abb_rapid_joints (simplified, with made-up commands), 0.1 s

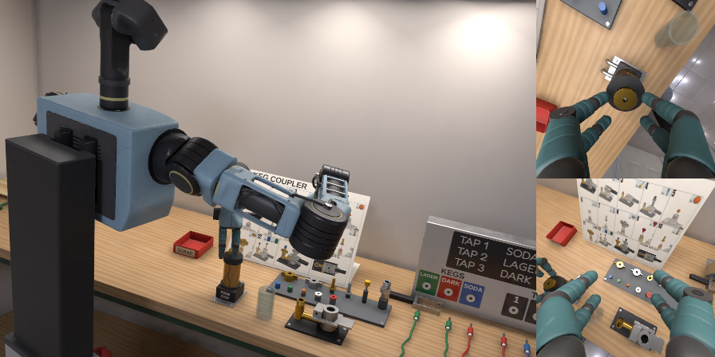R joints 31 75 -36 112 -95 52 -103, 522 -274 1135, 49 42 -76, 65 -76 0, 72, tips 19 -44 131, 19 44 131, -19 44 131, -19 -44 131. L joints 59 1 -81 83 58 -93 120, 397 -80 1014, 0 0 -100, -74 -67 0, 41, tips 18 28 131, 19 -29 131, -19 -28 131, -19 28 131. Torso joints 882. Base. Camera -719 -968 1730, 78 54 -33, 60 -79 11
T_ROB_R: MoveAbsJ [31.1,74.6,-36.2,112.2,-95.4,51.8,-103.0], v10, fine, tool0;
T_ROB_R: g_MoveTo 71.5;
T_ROB_R: Set_thumb [18.6,-44.0,131.3];
T_ROB_R: Set_index [18.6,43.7,131.0];
T_ROB_R: Set_middle [-18.6,43.7,131.0];
T_ROB_R: Set_ring [-18.6,-43.7,131.0];
T_ROB_L: MoveAbsJ [59.1,1.3,-81.0,82.8,58.0,-93.4,120.1], v10, fine, tool0;
T_ROB_L: g_MoveTo 40.9;
T_ROB_L: Set_thumb [18.3,28.2,131.0];
T_ROB_L: Set_index [18.6,-28.8,130.9];
T_ROB_L: Set_middle [-18.6,-27.9,131.1];
T_ROB_L: Set_ring [-18.6,28.5,130.9];
Set_torso [881.7];
Set_base [0.0,0.0,0.0];

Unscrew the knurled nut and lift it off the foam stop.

T_ROB_R: MoveAbsJ [31.1,74.6,-36.2,112.2,-95.4,51.7,-103.0], v10, fine, tool0;
T_ROB_R: g_MoveTo 71.9;
T_ROB_R: Set_thumb [18.6,-43.8,130.5];
T_ROB_R: Set_index [18.6,44.0,130.7];
T_ROB_R: Set_middle [-18.6,44.0,130.7];
T_ROB_R: Set_ring [-18.6,-44.0,130.7];
T_ROB_L: MoveAbsJ [63.6,2.2,-84.9,81.2,63.0,-89.7,79.3], v200, fine, tool0;
T_ROB_L: g_MoveTo 41.2;
T_ROB_L: Set_thumb [18.3,28.1,131.0];
T_ROB_L: Set_index [18.6,-29.1,130.7];
T_ROB_L: Set_middle [-18.6,-28.3,131.2];
T_ROB_L: Set_ring [-18.6,28.6,130.8];
Set_base [-0.2,0.0,0.0];
